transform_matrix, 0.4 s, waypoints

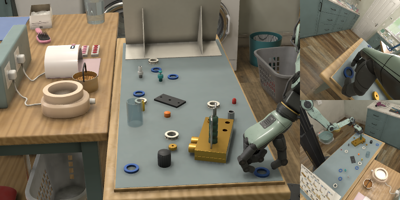R 505 442 21, 0 0 -100, 100 -9 0, 29, tips 22 23 129, 22 89 131, 8 53 90, -13 49 80. Base. Camera 1124 1448 808, -26 -86 -44, -95 31 -3
matrix: 0.091 0.996 -0.004 0.505 0.996 -0.091 0.001 0.442 0.001 -0.004 -1.000 0.021; gripper: 0.029; thumb: 0.022 0.023 0.129; index: 0.022 0.089 0.131; middle: 0.008 0.053 0.090; ring: -0.013 0.049 0.080
base: 0.000 0.000 0.000

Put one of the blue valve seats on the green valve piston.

matrix: 0.090 0.996 -0.003 0.505 0.996 -0.090 0.002 0.442 0.002 -0.003 -1.000 0.009; index: 0.022 0.089 0.130; middle: 0.007 0.053 0.090
